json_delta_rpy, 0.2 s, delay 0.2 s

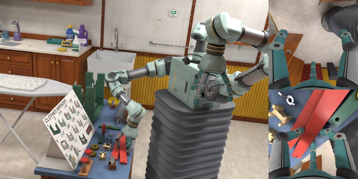R 364 -67 19, 17 -9 -98, -93 31 -19, 48, tips 0 -38 147, 24 15 147, -26 15 147. L 270 410 528, 0 0 -100, 0 -100 0, 142, tips 0 82 147, 71 -41 147, -71 -41 147. Base. Camera 848 1089 840, -38 -86 -35, -92 37 9

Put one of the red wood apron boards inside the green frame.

{"right": {"position": {"x": -0.8, "y": -4.4, "z": 8.5}, "grip": 0.21, "thumb": {"thumb_x": 0.0, "thumb_y": -1.0, "thumb_z": -0.2}}}
